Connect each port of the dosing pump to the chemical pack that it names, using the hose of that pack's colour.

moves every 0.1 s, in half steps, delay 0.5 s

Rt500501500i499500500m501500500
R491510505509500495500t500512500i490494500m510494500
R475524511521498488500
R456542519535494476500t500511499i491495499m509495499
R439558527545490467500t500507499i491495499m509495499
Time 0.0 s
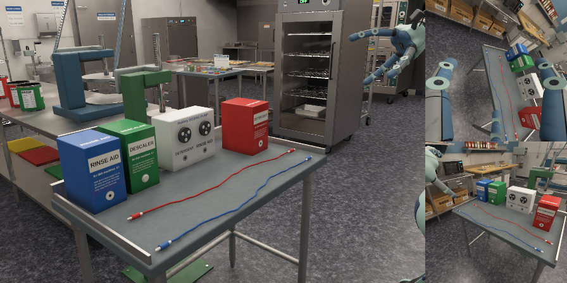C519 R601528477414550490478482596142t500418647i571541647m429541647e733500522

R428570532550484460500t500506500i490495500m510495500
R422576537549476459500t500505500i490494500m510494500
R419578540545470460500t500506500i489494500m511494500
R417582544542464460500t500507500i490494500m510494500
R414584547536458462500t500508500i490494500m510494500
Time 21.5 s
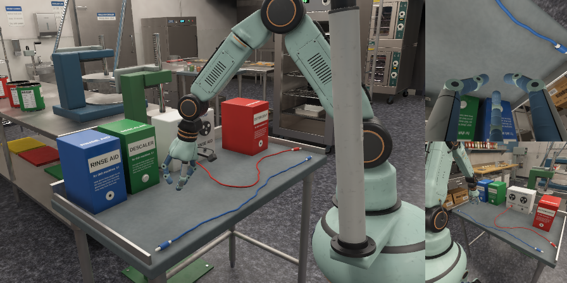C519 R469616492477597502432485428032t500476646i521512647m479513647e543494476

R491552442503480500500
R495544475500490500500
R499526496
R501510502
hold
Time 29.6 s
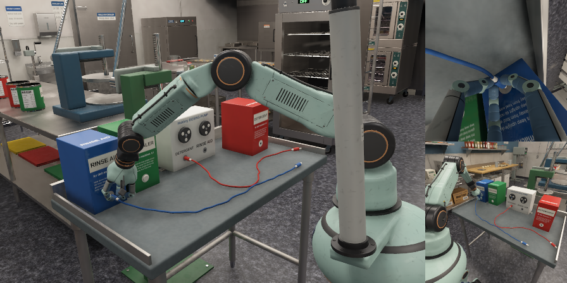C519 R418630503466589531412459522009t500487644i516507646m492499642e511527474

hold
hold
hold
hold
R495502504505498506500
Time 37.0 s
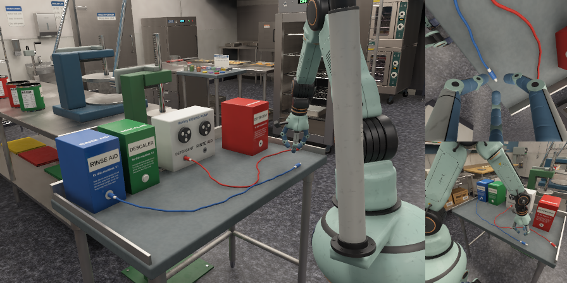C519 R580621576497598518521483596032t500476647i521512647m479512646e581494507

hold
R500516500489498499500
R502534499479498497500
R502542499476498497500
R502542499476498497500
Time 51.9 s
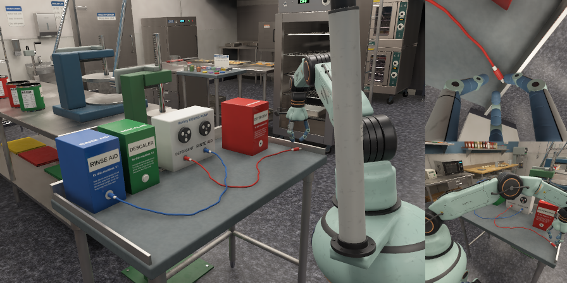C519 R592628626500600500568500573032t500476647i521512646m479512647e589538544

R503532500500502500500
R503542500
R503542500
R503534500
R502526499
R500516500
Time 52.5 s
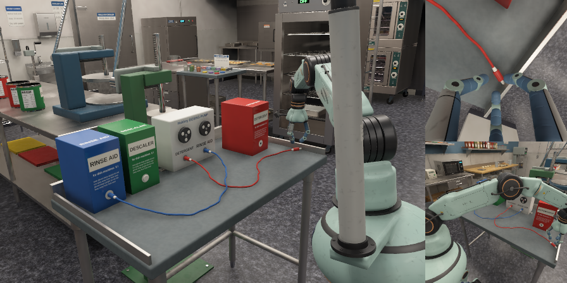C519 R592630626500600500568500573032t500476647i521512646m479512647e589539544

R500512500
hold
hold
hold
Rt500505500i496498500m504498500
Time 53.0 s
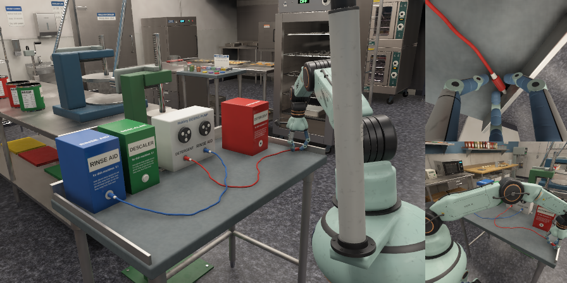C519 R593639626500600500569500573032t500476647i521512646m479512647e590544546

hold
Rt500505500i496498500m504498500
Rt500505500i496498500m504498500
Rt500505500i496498500m504498500
Rt500505500i500501500m500501500
Rt500502498i496498498m503498498
Rt500504497i492495496m507496496
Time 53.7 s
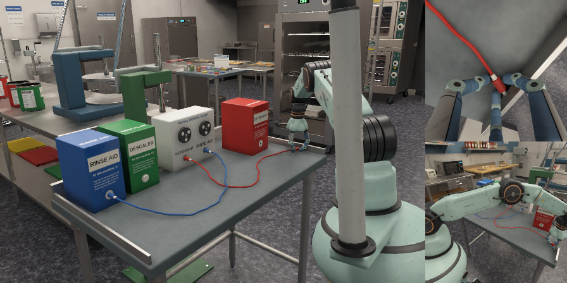C519 R593640626500600500569500573026t500480647i519511646m481511646e590544546

R498498501
R500490500t500505498m506498498
R500482500m505500499
R500478500i493494496
R500480500m504501499
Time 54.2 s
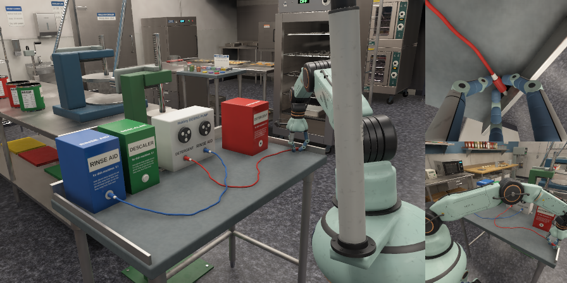C519 R593640626500600500569500573021t500484647i517510647m483510646e590544546

hold
hold
hold
R501494502500502500500t500507497i490492494m507499497
R500484500500500500500t500509496i486490493m510497496
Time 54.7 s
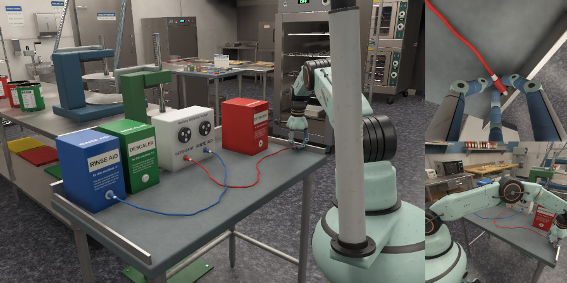C519 R593637626500600500569500573017t500485646i516510646m486507645e590542545

R495474497503482503500t500510496
R489470491504462507500t500510495i485490491m510497495
R483474486506442510500t500508496i485489491m507500497
R477484482509428511500t500509496i484488490
R473492481513424510500t500510495i482487489m509499496
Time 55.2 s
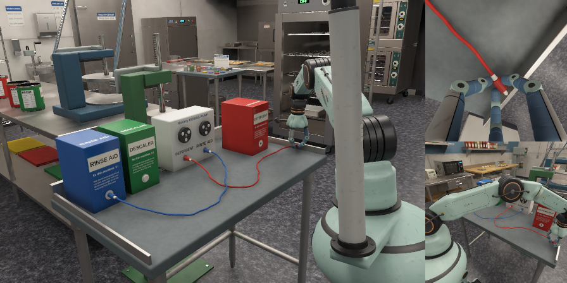C519 R593636626500600500569500572017t500485646i516509646m486507645e590541545

R472496479515422508500t501512494i481486487m511498495
R473498481518422506500i480485487m512497495
R472500482519422505500t501512494m511497495
R472504482521422503500t501512494i481487488
R469506482524422501500
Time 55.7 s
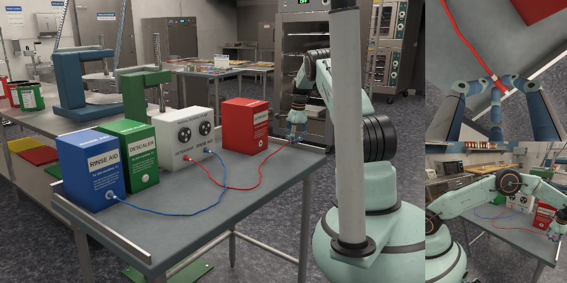C519 R589630623493600503536500593014t500486645i516509646m489506644e589533542

R467506483524424498500
R466508484526426497500
R464510488528426492500t501512493i480486487m510498495
R461510491529426491500t501512493
R455512499525436489500t501512494m509499496
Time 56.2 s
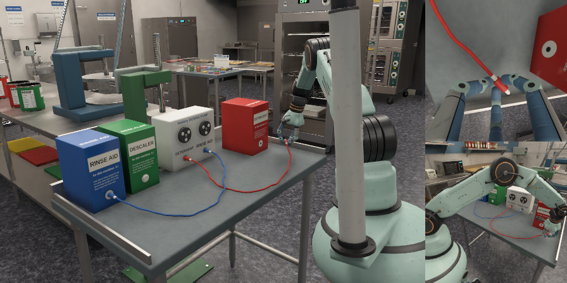C519 R581630618482598510464484592013t500486645i517508646m490506644e588524537

R457512508519452492500t501512494
R468510511510474497500t501507497i485489491m502502500
R482504510t501507496
R494500505t501508496i484488490
Rt501508496i482487488m504502499
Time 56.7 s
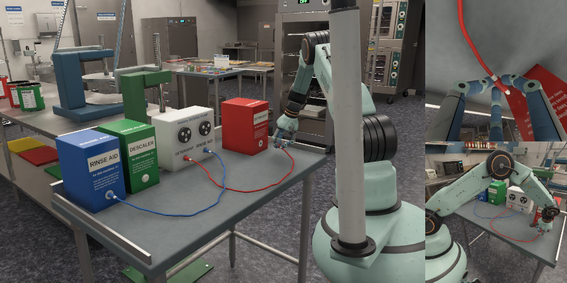C519 R571632615476595519414471541013t500487645i517509646m490506644e584519534

hold
hold
R491500508498508501500t501508496i484487489
R482498515495516504500t501508496
R480500517495516504500t501508496
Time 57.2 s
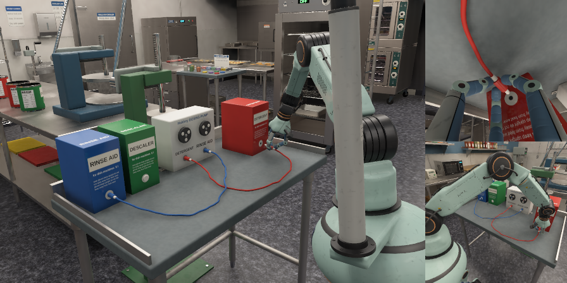C519 R564634617475594522406471519014t500486645i517509646m489507645e581521534

R485500513497512503500t501508497i483486489
R489502509t501507497
R492502509t501508497
R494500508501500502500t501508496
R495498507503500503500
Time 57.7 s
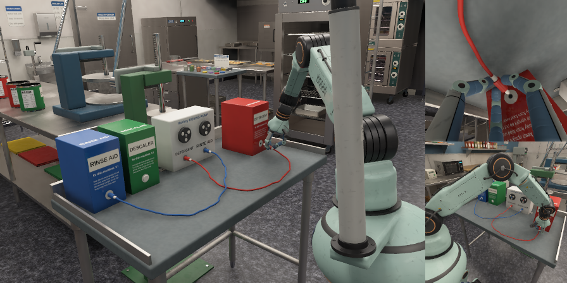C519 R562634618475594522408470525014t500486645i516509646m489507645e580522535

R498494501504500505500
R500490500504500505500
R500488500504500505500t501510495i480486487m506502498
R500488500505500506500t501512494i478486486m507500497
R497490503509500511500t501514493i477486484m508498496
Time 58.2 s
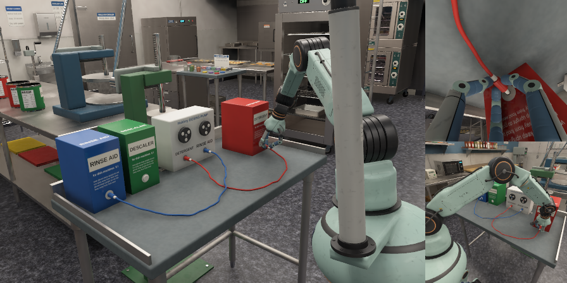C519 R559634621475594522410469530014t500486646i517508646m489507645e579525536

R495490504514500514500t502514492
Rt502514493i478488485m507499497
Rt502515492i478489486m505500498
R495498504501500502500i480493490m512493492
hold
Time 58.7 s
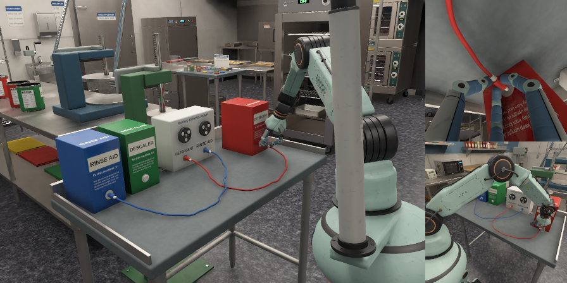C519 R559632621471592525411465529014t500485646i517507646m489507645e580523535

hold
Rt500514493i481493490m509496494
Rt500510496i486496494m503500499
R494500502501504502500t500507497i490498496m499503501
R491500502501508502500i490497496
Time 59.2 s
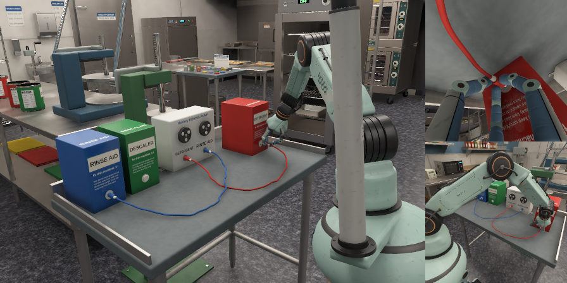C519 R559631622466589530413458527012t500484646i516506645m492505644e581521534

R488502505m500502501
R488500507i491496496m501501500
R491500508500502500500m502500499
Rt500510496i489497496
hold
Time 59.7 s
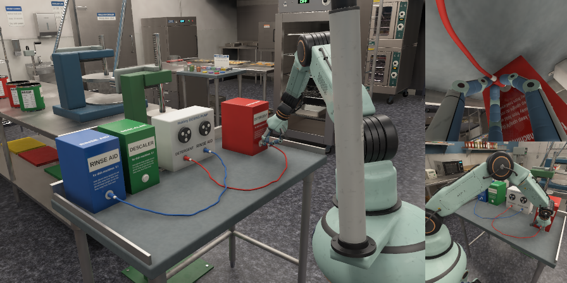C519 R559630622466589531414457527011t500485646i516507646m493502642e581521534

hold
R495500504500498500500
R494500505500496500500
R479500518
R466498528
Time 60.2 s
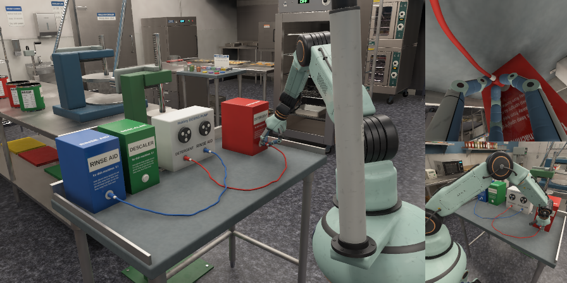C519 R558630622467589532415457530012t500483647i517506646m493504642e580521534

R476500518t500514494i488497494m502499499
R493504504t500507497i491500497m497507504
R499504498t500505498i493500498m495509504
hold
hold
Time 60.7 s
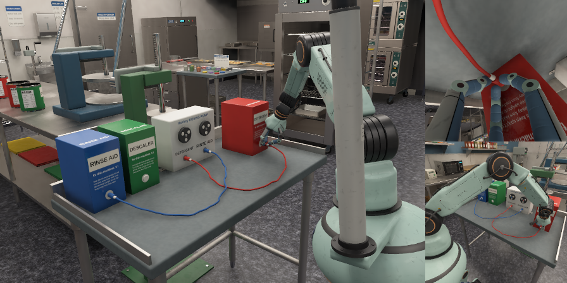C519 R557630623467589531414458529013t500480648i516505646m494503642e580522535

hold
hold
R497502503496492495500
R495500507494484492500
R480500520495488494500
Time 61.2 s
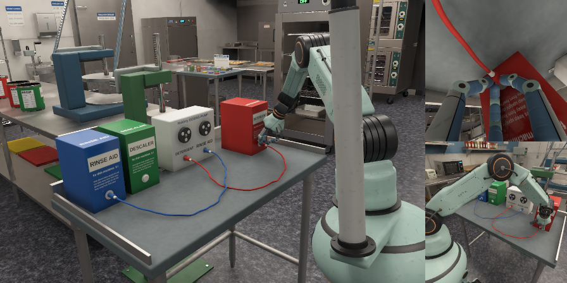C519 R556630624466588532415457529008t500486646i515507646m494501642e580522535

R465500530t500503499i493496497m499504502
R473502520
R488504505t500506498i493497497m499508502
R495506497t500507497i492497496m501508500
Rt500507497i491495496m502506500
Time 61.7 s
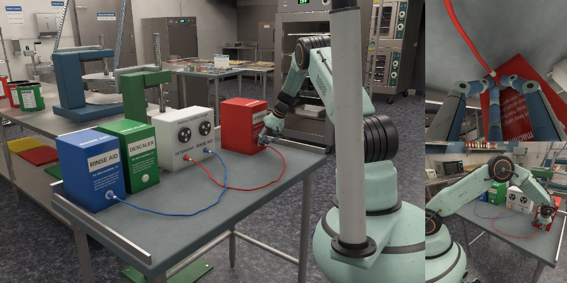C519 R556630625466590528412459524007t500488645i514508646m493499642e580523536

Rt500507497i491494495m503505499
Rt500508496i490492494m504504499
Rt500508496i488492493m505503498
Rt500509495i487491492
Rt500510495i486490492m506501497
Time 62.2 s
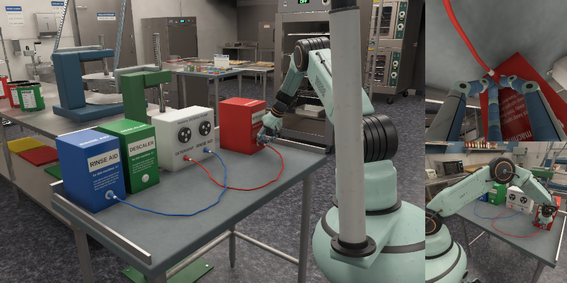C519 R554630627466590528412459524007t500487646i512508646m493498642e579525537

hold
Rt500511494i485489490m507500496
Rt500512493i484488489m508499495
Ri483487488m509499495
R499502498t500511494i484488490m507499496
R502500499t500503497i492492494m500503500
